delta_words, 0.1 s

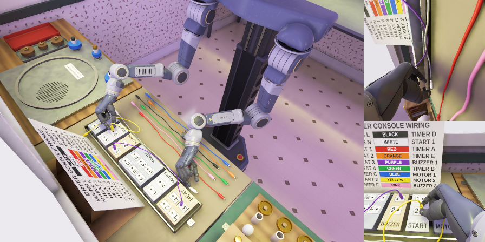R -253 840 629, 31 81 -50, -88 4 -48, 0, tips 12 36 125, 17 56 126, 7 45 64, -10 42 57, -22 41 52. L 99 888 407, 44 57 -69, 83 3 55, 11, tips 15 -29 125, 15 -65 126, 7 -44 75, -10 -40 66, -21 -39 59. Base. Camera 920, 5 78 63, 100 -7 0

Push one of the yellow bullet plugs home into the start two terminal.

R left 1 down 3 away 1 tipaway 0t503513496i502487496m500500500r500501499l501500500 L right 0 open 1t500500500i500500500m500500500r500500500l501500500 B500500500
